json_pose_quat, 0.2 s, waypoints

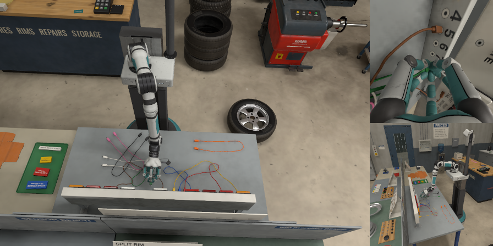R 704 118 927, 83 -5 -55, 40 -62 68, 5, tips 0 -16 145, 7 -6 141, 5 5 140, -5 7 141, -15 2 143. Base. Camera 1223 288 2393, -55 1 -84, -4 100 4
{"arm": {"position": [0.704, 0.118, 0.927], "rotation": [0.229, 0.796, 0.374, 0.416], "gripper": 0.005, "thumb": [0.000, -0.016, 0.145], "index": [0.007, -0.006, 0.141], "middle": [0.005, 0.005, 0.140], "ring": [-0.005, 0.007, 0.141], "little": [-0.015, 0.002, 0.143]}, "base": [0.000, 0.000, 0.000]}

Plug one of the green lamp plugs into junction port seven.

{"arm": {"position": [0.715, 0.117, 0.924], "rotation": [0.241, 0.807, 0.349, 0.411], "gripper": 0.007, "thumb": [0.000, 0.006, 0.130], "index": [-0.013, 0.009, 0.122], "middle": [-0.009, -0.012, 0.122], "ring": [0.009, -0.012, 0.122], "little": [0.018, -0.005, 0.120]}}
